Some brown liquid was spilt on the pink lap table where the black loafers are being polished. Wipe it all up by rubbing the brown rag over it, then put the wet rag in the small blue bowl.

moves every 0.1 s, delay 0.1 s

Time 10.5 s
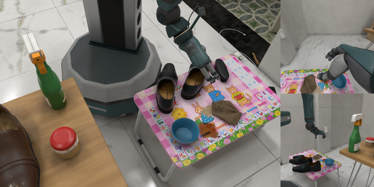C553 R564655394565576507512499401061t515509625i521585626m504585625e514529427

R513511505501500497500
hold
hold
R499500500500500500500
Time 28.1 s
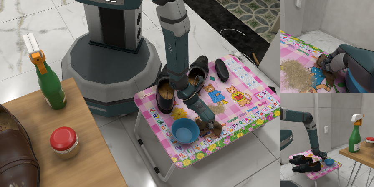C553 R577724381541591499544479413000t513541625i525545624m504550625e519600424

R509500478500501500500
R501500476500503500500
R493501477500504500500
R485501481500504500500
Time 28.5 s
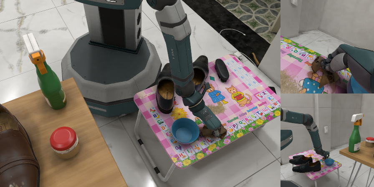C553 R580724372540591498542480411000t513541625i525545624m504550625e517603423

R480500487500504500500
R479500498500503500500
R481500507
R484501516
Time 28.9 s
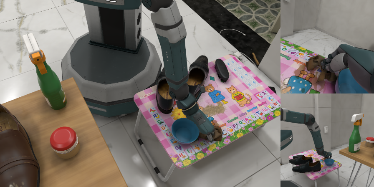C553 R572724369540591496537480409000t513541625i525545624m504550625e514602420

R487501521500499500500
R491500524500498500500
R496500525500497500500
R505501523500496500500
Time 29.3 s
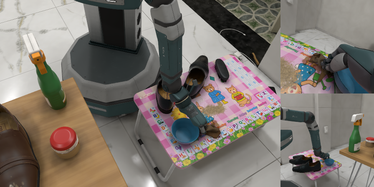C553 R567724378540591496539479410000t513541625i525545624m504550625e515599420

R513501519500496500500
R519500511500496500500
R524500503500497500500
R525500495501498500500
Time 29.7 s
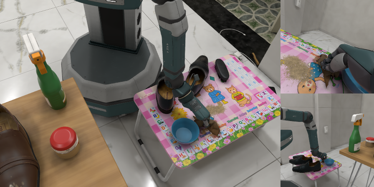C553 R573724384541591498544479413000t513541625i525545624m504550625e518598424

R522500489
R517500485
R512500484
R506500489
